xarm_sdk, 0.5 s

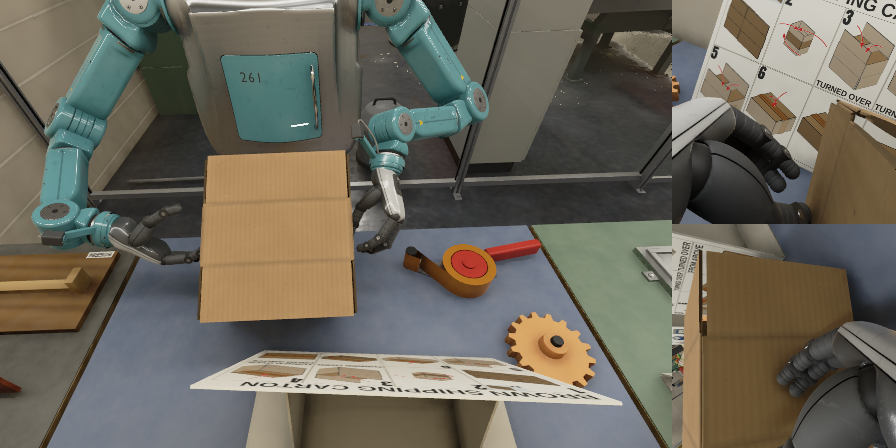R 426 -133 195, -16 91 38, 22 41 -89, 66, tips 15 6 125, 21 87 125, 4 87 125. L 431 163 160, 38 -67 -64, -78 -60 17, 20, tips 13 -30 124, 21 -66 125, 4 -65 125. Base. Camera 839 125 616, -70 0 -71, 2 100 -2
right.set_servo_cartesian([425.8, -133.5, 195.1, -66.8, -15.2, 3.8])
right.set_gripper_position(587)
right.move_thumb(15.2, 5.8, 124.5)
right.move_index(20.9, 87.1, 124.8)
right.move_middle(4.3, 87.0, 125.0)
left.set_servo_cartesian([431.1, 163.1, 160.0, 165.1, -48.7, -40.9])
left.set_gripper_position(179)
left.move_thumb(12.8, -30.3, 124.0)
left.move_index(20.9, -65.7, 125.2)
left.move_middle(3.5, -65.3, 125.4)
base.move(0.0, 0.0, 0.0)

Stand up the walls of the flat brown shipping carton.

right.set_servo_cartesian([472.8, -96.7, 216.9, -65.7, 11.5, 3.1])
right.set_gripper_position(615)
right.move_thumb(15.3, 5.8, 124.5)
right.move_index(21.8, 91.8, 125.0)
right.move_middle(3.3, 89.5, 125.0)
left.set_servo_cartesian([464.5, 193.0, 183.1, 165.1, -49.1, -41.6])
left.set_gripper_position(281)
left.move_thumb(19.7, -19.5, 125.9)
left.move_index(20.9, -65.5, 125.2)
left.move_middle(3.4, -64.5, 125.5)
base.move(0.0, 0.1, 0.0)
